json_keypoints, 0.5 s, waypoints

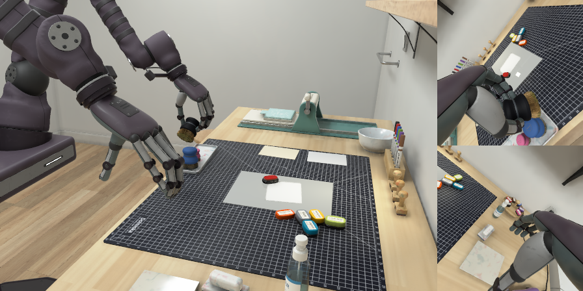R 622 -195 234, 0 0 -100, 100 0 0, 114, tips 15 -24 137, 21 109 141, 4 109 141, -13 110 136, -28 111 118. L 516 339 165, -5 14 -99, -98 17 7, 38, tips 15 -14 140, 21 -66 141, 4 -66 141, -12 -60 136, -27 -63 120. Camera 930 -747 527, -27 90 -35, 96 29 1
{"right": {"points": [622.4, -195.3, 353.7, 555.0, -195.4, 233.8, 689.2, -195.5, 233.5], "thumb": [15.1, -24.4, 137.4], "index": [21.1, 109.2, 140.6], "middle": [3.9, 109.5, 140.5], "ring": [-12.6, 110.0, 135.9], "little": [-28.1, 111.1, 118.2]}, "left": {"points": [521.7, 321.9, 283.6, 487.9, 343.8, 166.9, 544.7, 334.1, 162.9], "thumb": [15.0, -13.5, 139.7], "index": [21.1, -66.1, 141.1], "middle": [4.4, -66.4, 140.9], "ring": [-12.3, -60.5, 136.4], "little": [-27.4, -62.5, 120.5]}}

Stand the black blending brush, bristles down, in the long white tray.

{"right": {"points": [622.2, -195.4, 353.8, 554.9, -195.5, 233.9, 689.1, -195.5, 233.7]}, "left": {"points": [500.6, 394.1, 244.1, 473.8, 470.6, 153.1, 516.8, 471.3, 151.2], "thumb": [17.0, -27.5, 137.7], "index": [20.2, -58.2, 138.7], "middle": [4.5, -60.4, 138.9], "ring": [-12.3, -60.2, 136.3], "little": [-27.4, -62.9, 120.5]}}
